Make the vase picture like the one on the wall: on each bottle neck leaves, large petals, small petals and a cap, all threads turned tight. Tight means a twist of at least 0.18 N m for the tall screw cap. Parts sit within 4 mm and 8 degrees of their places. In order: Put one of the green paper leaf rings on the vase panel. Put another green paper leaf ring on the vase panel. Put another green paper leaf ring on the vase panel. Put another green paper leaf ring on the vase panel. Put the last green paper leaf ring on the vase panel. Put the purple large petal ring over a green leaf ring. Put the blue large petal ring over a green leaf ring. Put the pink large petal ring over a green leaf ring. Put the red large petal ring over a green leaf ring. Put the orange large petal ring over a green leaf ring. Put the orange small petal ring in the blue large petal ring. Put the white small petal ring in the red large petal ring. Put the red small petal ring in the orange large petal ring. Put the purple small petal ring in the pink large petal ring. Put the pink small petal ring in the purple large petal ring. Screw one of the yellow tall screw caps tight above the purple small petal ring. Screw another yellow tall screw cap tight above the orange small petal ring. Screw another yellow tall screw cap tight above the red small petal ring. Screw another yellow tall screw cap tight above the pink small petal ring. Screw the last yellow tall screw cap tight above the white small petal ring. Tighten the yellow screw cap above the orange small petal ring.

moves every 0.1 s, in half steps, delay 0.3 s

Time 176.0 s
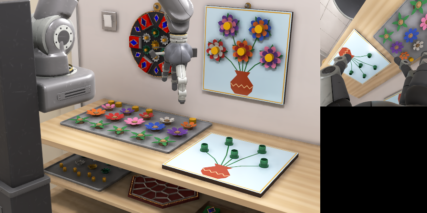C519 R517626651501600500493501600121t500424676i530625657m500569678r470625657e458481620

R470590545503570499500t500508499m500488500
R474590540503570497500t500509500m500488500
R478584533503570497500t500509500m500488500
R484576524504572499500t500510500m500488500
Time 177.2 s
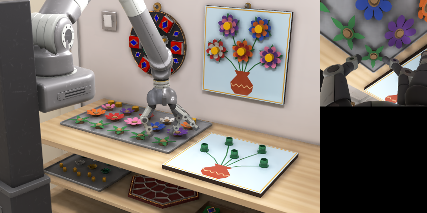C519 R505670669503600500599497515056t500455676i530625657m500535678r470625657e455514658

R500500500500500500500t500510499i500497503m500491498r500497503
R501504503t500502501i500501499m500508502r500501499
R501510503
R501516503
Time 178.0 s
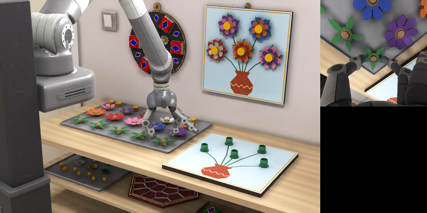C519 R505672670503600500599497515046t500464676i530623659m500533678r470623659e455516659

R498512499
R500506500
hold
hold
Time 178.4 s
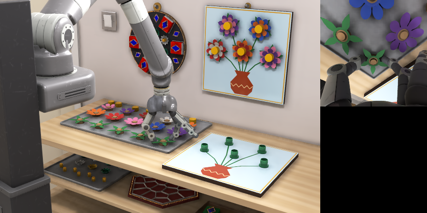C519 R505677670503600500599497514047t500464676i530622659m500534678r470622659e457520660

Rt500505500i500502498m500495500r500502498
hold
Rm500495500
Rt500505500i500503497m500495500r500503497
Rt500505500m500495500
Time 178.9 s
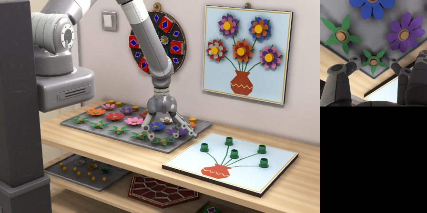C519 R505677670503600500599497514045t500464676i530622659m500533678r470622659e458520660

Rt500505500m500499500
Rt500502499i500503498m500497499r500503497
Ri500501499r500501499
R502498501t500503499i500499501m500495499r500499500
R502492501i500497503
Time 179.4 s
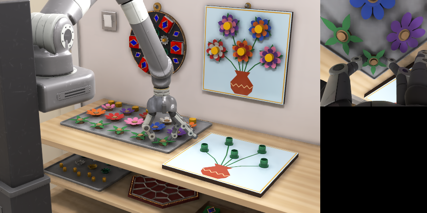C519 R505677670503600500599497515036t500468676i530621661m500528678r470621661e458520660

R501480498
R501464498
R511452493r500504497
R526442485500502500500
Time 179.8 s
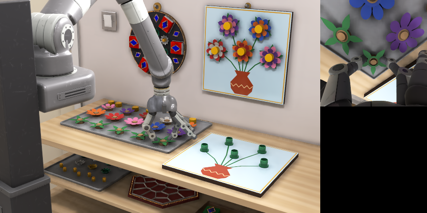C519 R505676670503600500599497515036t500468676i530621661m500527678r470616665e458520660

R547446472500506500500
R570460456500510500500
R585476448499510502500
R592490446499510502500
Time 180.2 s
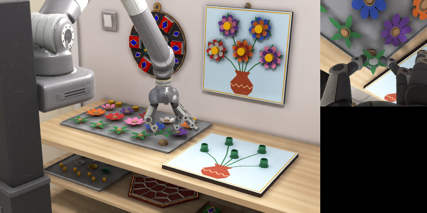C519 R508666668504600501599496514036t500468676i530619662m500527678r470616664e455512657

R592498446500510500500e554522484
R590500446498510499500
R590500446501510498500
R592500444501510498500
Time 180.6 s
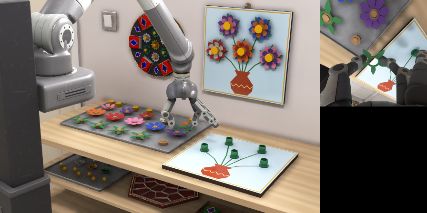C519 R525660658503600500600497507035t500468676i530619662m500527678r470618663e465511651

R592500444500510500500
R589500448500510500500
R590500446501510498500
R590498444501510498500
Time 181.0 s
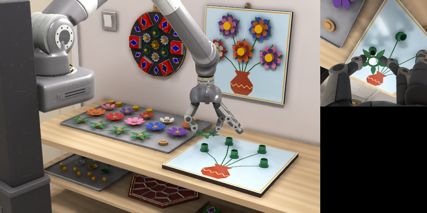C519 R546660645503600500600497499035t500468676i530619662m500527678r470618663e477517647

R592500444501510498500
R592502446501510498500e551550467
R582508449501510498500
R572514456501510498500
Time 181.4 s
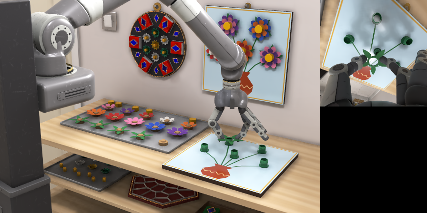C519 R566660633503600500600497491035t500468676i530619662m500527678r470618663e490525639

R556522466501510498500
R539528477501508498500
R523526489501508498500
R508522496501506498500
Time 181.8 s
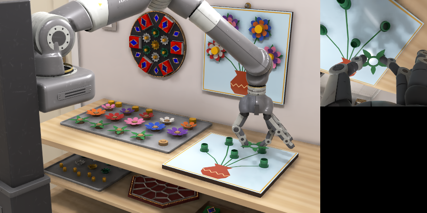C519 R585662622503600499599497483035t500468676i530619662m500527678r470618663e502537631

R501514498499504497500
hold
R502500501500500500500
hold
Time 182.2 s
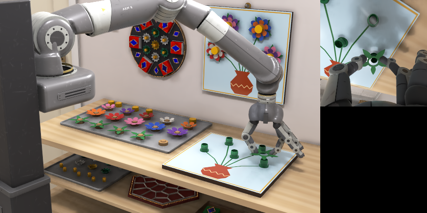C519 R591667618503600499597497477035t500469676i530619662m500527678r470618663e506545627

R500500500
R500500500
R501504498500502500500
R502506494
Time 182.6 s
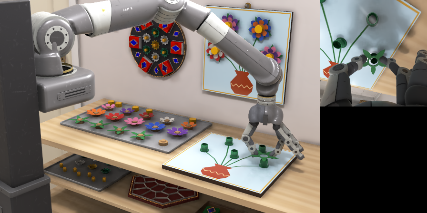C519 R591668618503600499597497477035t500469676i530619662m500527678r470618663e506546627

R502506494500502500500
R501506496
R501508498
R500510500
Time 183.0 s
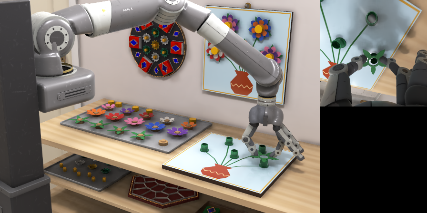C519 R591669617503600499597497476035t500469676i530619662m500527678r470618663e506546627

R500510500
R500508500
R500508500
R500510500
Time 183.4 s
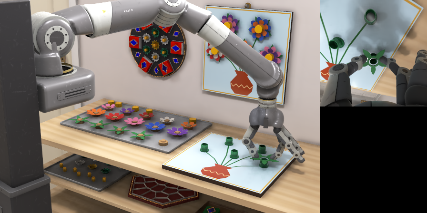C519 R591671617503600499597497475035t500469676i530619662m500527678r470618663e507548627

R500512500
R500508500
hold
hold
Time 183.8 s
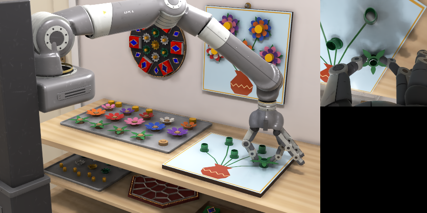C519 R591673617503600499597497475035t500469676i530619662m500527678r470618663e507549626

Rt500502500m500496499
Rt500501500m500499500
Rt500499500m500501500
Rt500498500m500502500
Rt500496500m500503500
Rt500495500m500504500
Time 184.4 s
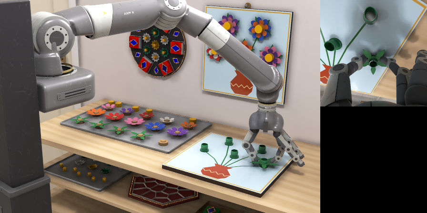C519 R591674617503600499597497475036t500468676i530619662m500528678r470618663e507550626

Rt500489500i500503498m500512500r500503497
Rt500489500i500504496m500509500r500505496
Rt500490500i500504496
Rt500496500i500505496
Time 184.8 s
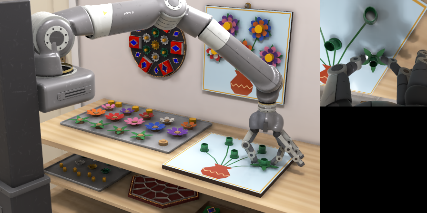C519 R591674617503600499597497475044t500464676i530619662m500532679r470619662e507550626

Rt500501500i500503497m500500499r500505496
R500492500t500502500i500505496
R500482500
R500468500t500503500
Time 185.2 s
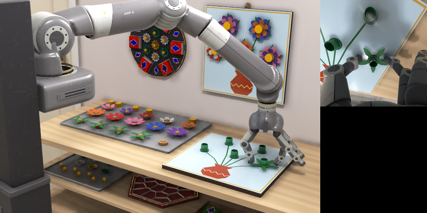C519 R591674617503600499597497475061t500455676i530622660m500539679r470621660e507550626

R496456501
R479450512500502500500t500502500
R456452525
R432466540e450444549
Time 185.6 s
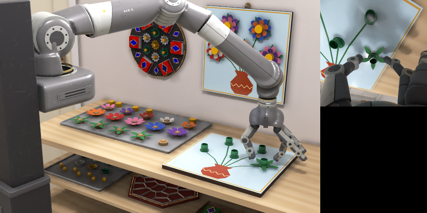C519 R591669617503600499597497475058t500457676i530625657m500539678r470625657e507547627

R413484551497502501500
R406496553
R406498553497502501500
R406500553
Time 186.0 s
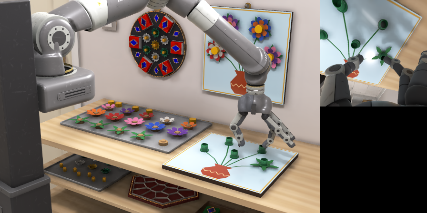C519 R579660624504600499596496474057t500458676i530625657m500539678r470625657e499535633

R408500556497500503500
R408500556497502503500
R406502553
R406500553499502502500e433480537
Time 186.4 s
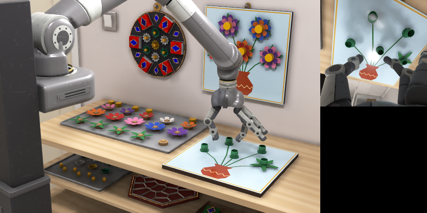C519 R558660636504600498596496473057t500459676i530625657m500539678r470625657e485525644

R406500553
R408500556497500501500
R406500553497502501500
R408500554
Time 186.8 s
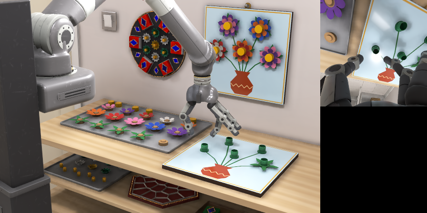C519 R537660648503600497596496471057t500459676i530625657m500539678r470625657e470519652

R406500553499502502500
R406500553497502503500e423496523
R408500554e419500521
R408504554e423500516
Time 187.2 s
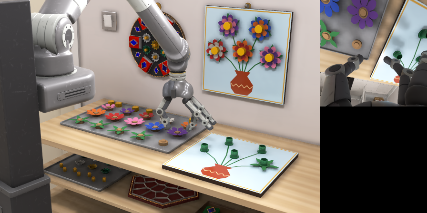C519 R516660660503600495595496470057t500459676i530625657m500539678r470625657e454515658

R409508552499502502500
R422516545
R435524537497502501500
R456530525
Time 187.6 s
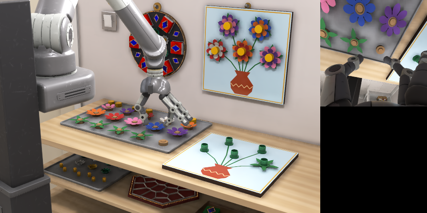C519 R496660672502600494595496469057t500459676i530625657m500539678r470625657e436514663

R474534515
R489528507
R497520501500502500500
R500508500
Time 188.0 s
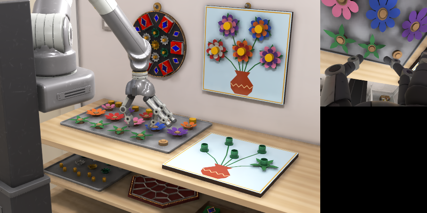C519 R483666679501600492595496468057t500459676i530625657m500539678r470625657e425518666

hold
hold
hold
R502506501t500505500m500496500
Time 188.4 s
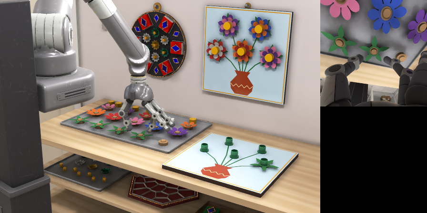C519 R482670680501600492594496467057t500459676i530625657m500539678r470625657e425521668

R502510501499500502500
R503514499m500496500
R503518499i500498502m500497500r500498502
R500522500i500500499r500499500
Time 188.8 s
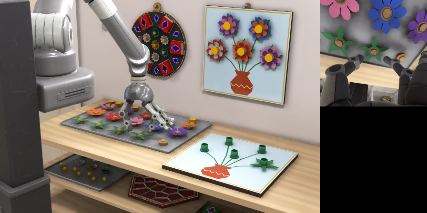C519 R482670680501600492594496467054t500460676i530625657m500537678r470625657e426521668

R500522500t500503500i500498501m500497500r500498501
R500518500t500501500i500501499m500500501r500501499
R500512500i500503497r500503497
R500506500i500503497m500501500r500503497
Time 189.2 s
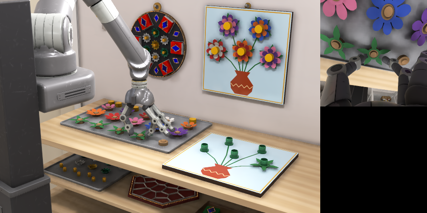C519 R482675680500600492594497467048t500463676i530623659m500534678r470622659e428524669

Ri500505496r500505496
Rr500503497
Rt500499500i500505496
Ri500503497r500505496
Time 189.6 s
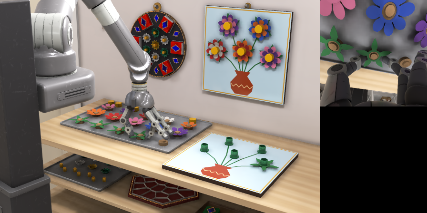C519 R482677680500600492594497467046t500464676i530620661m500534678r470619662e429526670

Rt500505500m500495500r500505495
hold
Rm500495500
Rt500505500m500495500
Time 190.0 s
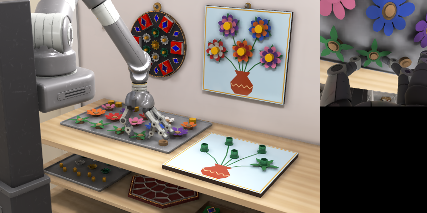C519 R482677680500600492594497467047t500464676i530624658m500534678r470620661e429526670

Rt500505500m500495500
Rt500501500m500499500
Rt500502499i500497503m500497499r500504497
Ri500494505r500502498
R501498498t500503499i500493506m500496499r500500499
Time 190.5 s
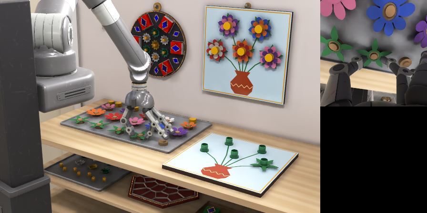C519 R482677680500600492594497467036t500468676i530625657m500528678r470619662e429526670

R501492498r500498501
R500480500i500495504r500495504
R502464501
R514452496500496500500e492468487
